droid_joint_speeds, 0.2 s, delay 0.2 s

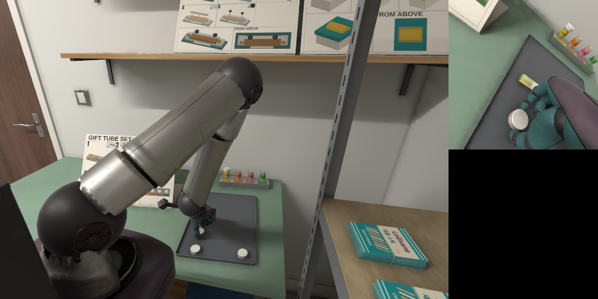R joints 38 60 24 127 0 -36 -36, 436 -40 19, 0 0 -100, 100 8 0, 20, tips 15 23 125, 15 72 125, 6 44 74, -10 40 66, -21 39 59. Torso joints 782. Base. Camera -158 -270 612, 89 21 -40, 23 -97 1

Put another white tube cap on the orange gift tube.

[0.00, 0.00, 0.00, 0.00, 0.00, 0.00, 0.00, 0.99, 0.000, 0.005, -0.002, 0.000, -0.010, -0.006, 0.000, 0.000, 0.000, 0.000, 0.000, -0.005, -0.001, 0.000, -0.005, 0.000, 0.000, 0.000, 0.00]
